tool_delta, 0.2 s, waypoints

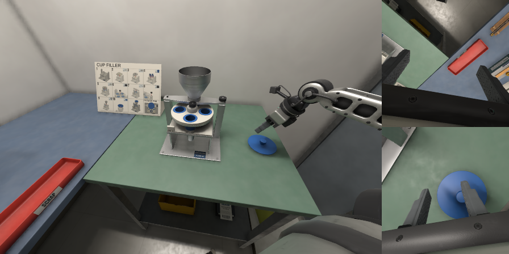R 301 345 412, -26 91 32, 77 0 64, 50. L -262 -17 77, 0 100 0, -93 0 -37, 110. Base. Head -22 40. Camera 458, 0 64 77, 100 0 0

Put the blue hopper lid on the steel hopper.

R467520525498501504500 L500500500 B500500500
